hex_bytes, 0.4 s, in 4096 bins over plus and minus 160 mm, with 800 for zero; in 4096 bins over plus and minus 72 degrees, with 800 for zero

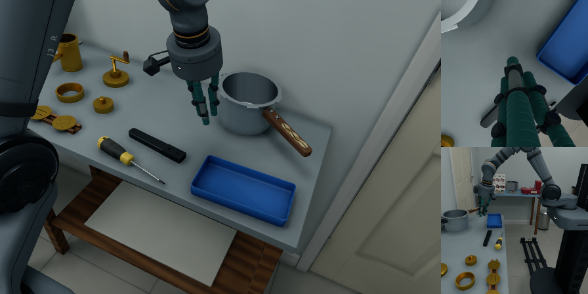R 16 468 591, 19 97 15, 82 -7 -57, 21. Base. Camera 592, 7 69 72, 99 -10 0

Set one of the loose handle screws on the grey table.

AC3B2D8859EE883AE0D5F800800800
